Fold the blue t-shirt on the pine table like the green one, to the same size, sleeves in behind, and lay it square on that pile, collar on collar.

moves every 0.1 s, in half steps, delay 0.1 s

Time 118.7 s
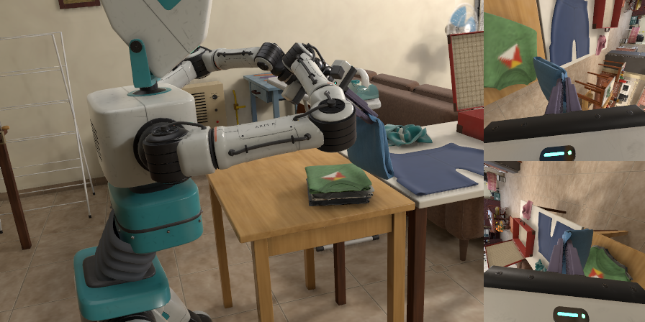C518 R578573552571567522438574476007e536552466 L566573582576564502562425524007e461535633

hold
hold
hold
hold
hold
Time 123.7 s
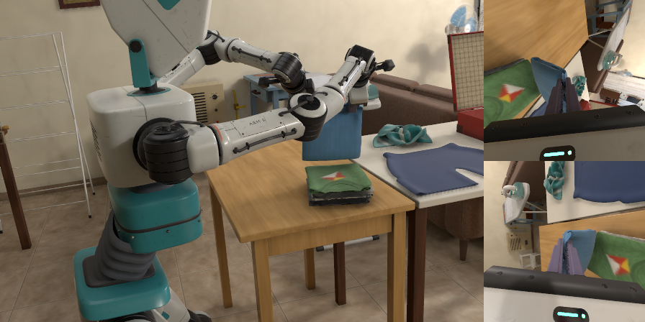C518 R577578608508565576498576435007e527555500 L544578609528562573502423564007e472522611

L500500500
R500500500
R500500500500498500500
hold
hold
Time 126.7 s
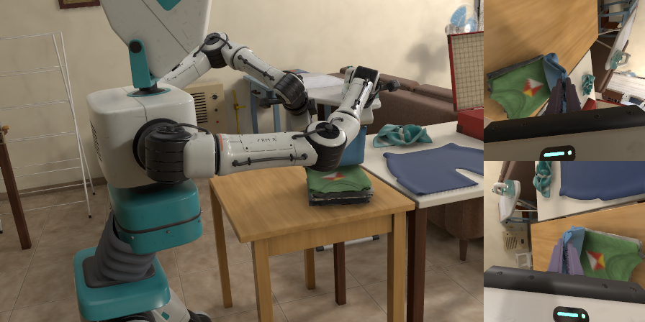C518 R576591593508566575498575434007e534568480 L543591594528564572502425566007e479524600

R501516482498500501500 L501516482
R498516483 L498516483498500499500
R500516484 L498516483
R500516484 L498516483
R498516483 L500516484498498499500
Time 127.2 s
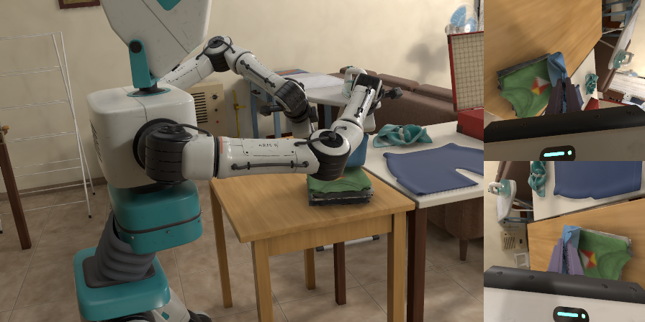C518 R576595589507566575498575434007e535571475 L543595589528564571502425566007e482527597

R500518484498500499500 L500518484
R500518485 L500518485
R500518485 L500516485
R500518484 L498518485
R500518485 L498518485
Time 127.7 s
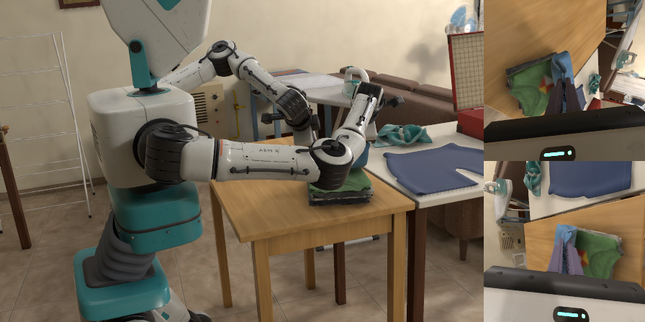C518 R576600584507567574498574433007e535574471 L543600584528565571502426567007e484530594

R500518485 L500518485
R500518485 L500518485
R499518487502500501500 L500520485502500501500
R499520487 L499520487
R499520487 L499520487e506506485
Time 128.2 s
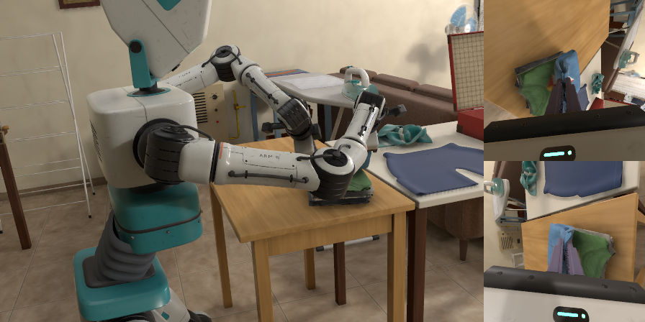C518 R576605581507566574498575434007e534577467 L543605581528564572502425566007e486533591

R499518487501498498500 L499520489501500498500
R499522487 L499520489
R499522487502500501500 L499522487
R499520489 L501520488
R501522490 L501520490
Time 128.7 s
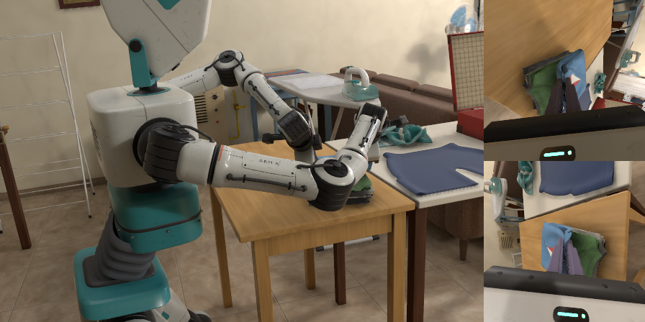C518 R575611577507565575498576435007e533582462 L543611577528563572502425566007e488537586

R501522490 L499522489502500501500
R501522490 L499522489
R501522490 L498522491
R498522491502500499500 L500524492
R498524493 L500524492
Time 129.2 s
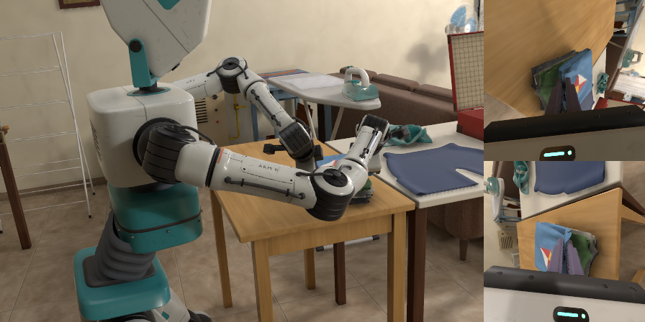C518 R576617574507565575498576435007e532584460 L542616575528563573502424565007e490541584

R500524492 L500524492501500498500
R502522494 L500522494
R501516496 L499516498500500500500
hold
hold
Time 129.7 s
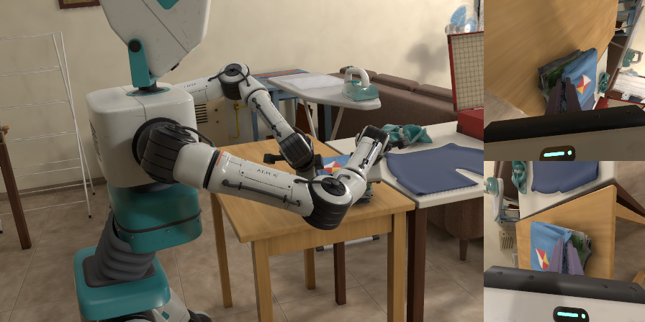C518 R575621572508564577498577436007e531588458 L543621573529561574501423564007e491545581

hold
hold
R499498502498500501508e504490501 L499498504499500502509
R498492506498500501518e505488504 L500492506499500502519
R500492506e504492507 L500490508
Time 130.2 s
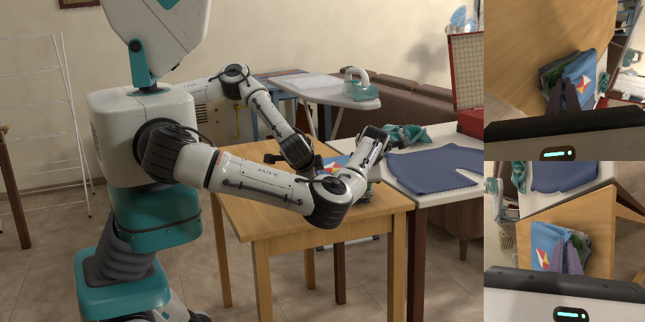C518 R575621573508564576498577436007e531587458 L543620574528561574502423563019e490544581

R500492508500498500527e502494507 L500494506498500501515
R500490506 L500492506
R501494502 L501494502498500499500
R501496496498500499500 L501496498497502497500
R501498490496502499500 L500498492497504497500
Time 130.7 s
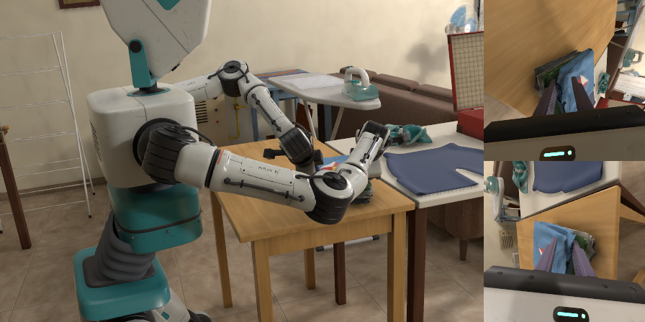C518 R575619574507565576498576435034e532585459 L542619574529563572502424565034e490542584

R500500485496502499500 L500498485497504497500
R500500485496500501500 L500500484495504496500
R500502485496500501500 L500500484495504495500
R500502485496500501500 L500500485495504495500
R500502485494498500500 L500500485495506496500
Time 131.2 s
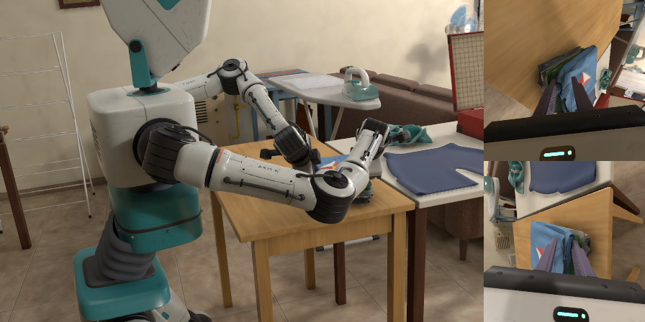C518 R575619570507568573498574432034e532584457 L542618570534564569502427568034e490541584

R500502485 L499500487495504496500
R500500485496500499500 L499500487495504496500
R500500484494500500500 L500500485495504496500
R500500485494500500500 L500500485495504496500
R500500485 L500498485495504495500
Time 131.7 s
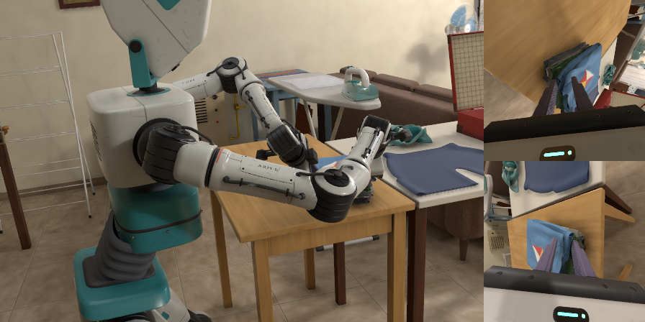C518 R575619566507571570498570429034e532583455 L542618567539566564502430571034e489541585

R500500485496500501500 L500498485497504495500
R500500485494500500500 L499500487497504497500
R499498489 L499500487495504496500
R497498487496500501500 L499496487495504496503
R499488487493498502500 L501486488495504496500
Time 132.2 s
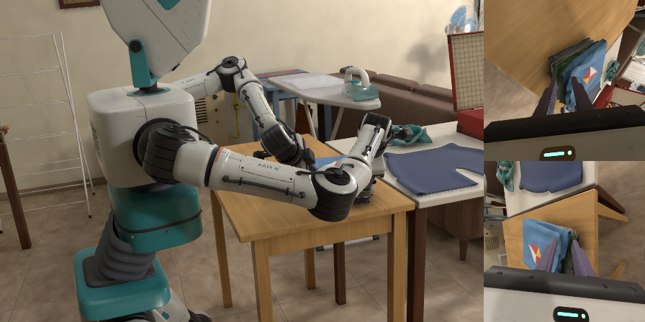C518 R575619562507574567498567426034e533581453 L542618562545567559502433574034e489540586

R500474492491498504504 L501474490492502498504
R500460494489498503500 L500460492487498501500
R500448494489496503506 L500448494487498503506
R499436496488496507500 L499438496487498503500
R499430498486496506500 L499432498487498503500
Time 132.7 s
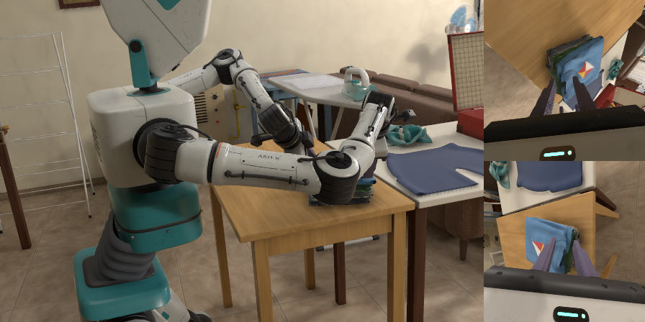C518 R575606560502581559497559419040e535572459 L542605560544573552502441581040e486533592

R498430499486496506500 L500430500487500503500
R500436500486496505504 L500436500487500503504
R499450502491496504500 L500450500491498502500e484474512
R499464502495498503500 L501464502495498503500
R502480501498500501500 L502482501
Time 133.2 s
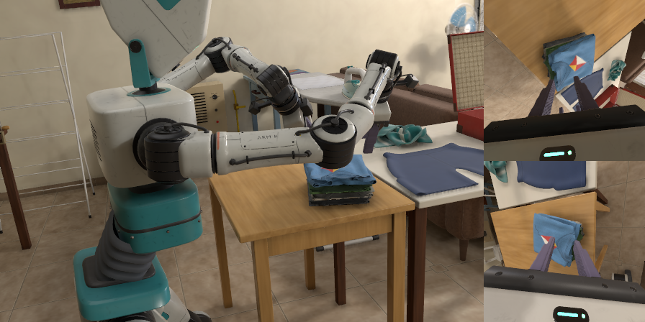C518 R575592560497586551498551414044e536561468 L542591560542579545503450586044e482527597

hold
L500500500
hold
R499500498500500500508 L498498499500500500508
R497490489499502502500e499490489 L492490498500502500500
R496480478498506501516e501482480 L487480496498506501516
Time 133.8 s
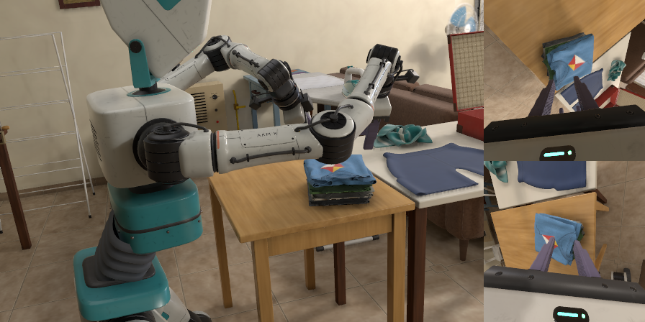C518 R575590560496586550498550413044e536559469 L542589560542579544503450587044e481526597

R497476474498508501500 L483476495497508503500
R494476476497508503508 L483476493498506501508
R495476474497508503500 L483478493499506502500
R495474474498506501508 L485476496499506504508
R495476474498506501500 L485476496497506503500
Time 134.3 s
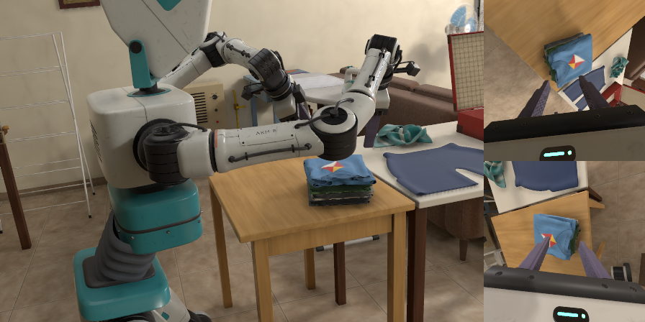C518 R574583552498588548490548413076e536554463 L537582559543581540510452587076e478522601

R494478476497506503508 L483478493497506503508
R495478474497506503500 L483476493497506503500
R495476474498508501508 L483476495499506504508
R495476474498508501500 L483476495499508502500
R495476474499506504508 L485476496498508501508
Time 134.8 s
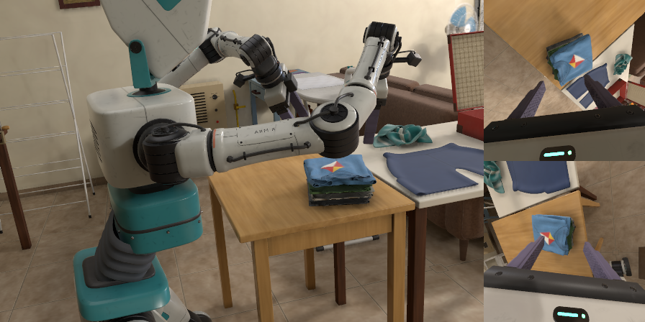C518 R572576545500589546483545413092e536552458 L533575557543583535517454587092e475520603

R494476476499506504500 L485476494497506503500
R496478478498506501500 L485480494499504504500
R498486485 L490488497499504502500
hold
L500500500
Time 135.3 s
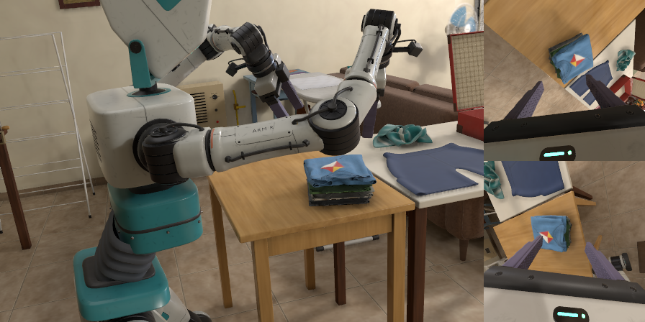C518 R571571540501589545478544413100e536550455 L529570556543584532522456587100e473518605

hold
hold
hold
hold
hold
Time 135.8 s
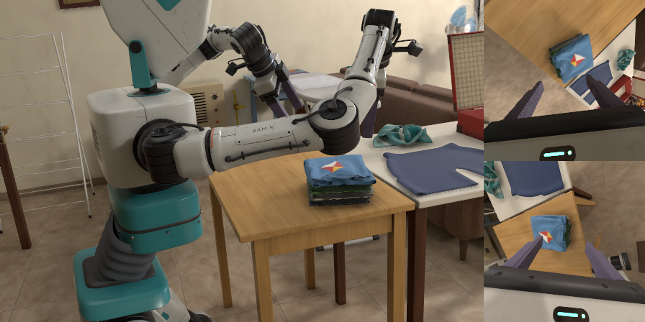C518 R571571540501589545478544413100e536550455 L529570556543584532522456587100e473518605

hold
hold
hold
hold
hold
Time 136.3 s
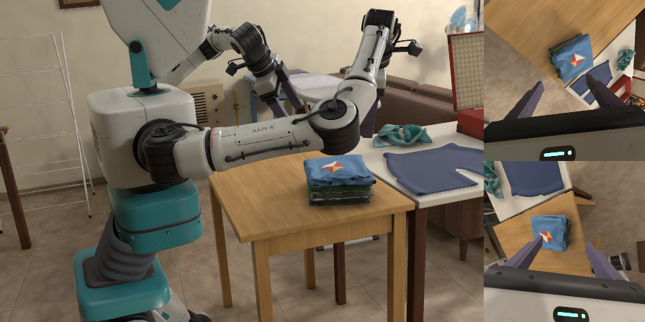C518 R571571540501589545478544413100e536550455 L529570556543584532522456587100e473518605

done
